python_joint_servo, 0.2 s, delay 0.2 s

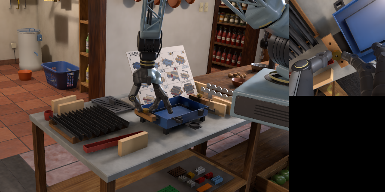R joints -44 50 -50 124 65 39 87, 581 30 106, -1 -2 -100, -76 -65 2, 20, tips 0 -23 175, 30 95 176, 0 20 178, -30 99 175. Torso joints 630. Base. Camera -73 1109 599, 49 -80 -33, -84 -54 5
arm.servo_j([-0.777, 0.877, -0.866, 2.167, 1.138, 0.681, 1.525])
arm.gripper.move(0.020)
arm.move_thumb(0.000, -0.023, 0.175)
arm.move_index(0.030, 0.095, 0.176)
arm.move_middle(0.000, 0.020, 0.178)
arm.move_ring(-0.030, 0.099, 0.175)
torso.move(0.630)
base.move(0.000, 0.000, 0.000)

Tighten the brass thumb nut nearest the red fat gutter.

arm.servo_j([-0.776, 0.877, -0.867, 2.168, 1.142, 0.684, 1.539])
arm.gripper.move(0.007)
arm.move_thumb(0.000, -0.024, 0.175)
arm.move_index(0.030, 0.094, 0.177)
arm.move_ring(-0.030, 0.098, 0.175)
